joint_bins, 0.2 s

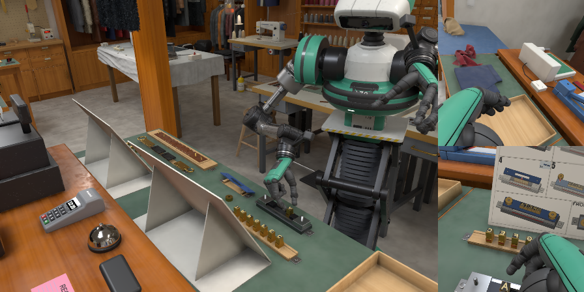R joints 22 37 -37 119 12 -68 86, 504 -98 901, 24 48 -84, 90 -43 1, 13, tips 15 27 124, 15 67 125, 7 44 66, -10 42 59, -22 41 54. L joints 87 53 -57 126 -136 96 -49, 528 148 1226, 62 -47 -63, -58 -81 4, 96, tips 15 12 123, 21 -106 124, 4 -106 125, -13 -107 122, -28 -104 102. Torso joints 292. Camera 1339 213 1499, -76 -50 -42, -53 85 -5

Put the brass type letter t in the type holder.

132 141 139 123 150 133 113 37 128 128 128 128 128 128 128 128 129 128 127 130 128 128 129 128 128 128 128 128 128 128 255 128 128 128 128 128 128 128 128 128 128 128 128 128 128 128 128
